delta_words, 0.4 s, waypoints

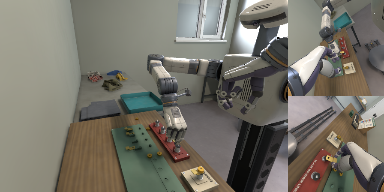R 125 376 503, -12 99 5, 36 9 -93, 5, tips 15 32 124, 15 61 126, 6 44 68, -10 41 60, -21 40 55. L 251 164 366, 0 100 0, 54 0 -84, 25, tips 15 -27 124, 24 -67 125, 6 -67 125, -10 -40 66, -21 -39 59. Base. Camera 457, 0 35 94, 100 0 0

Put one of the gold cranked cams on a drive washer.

R left 1 down 7 near 2 tipright 1 close 5t501505499i501496499m500500502r500500500l500500500 L tipaway 0 open 1t500501501i500499500m500499500r500500499l500500500 B500500500
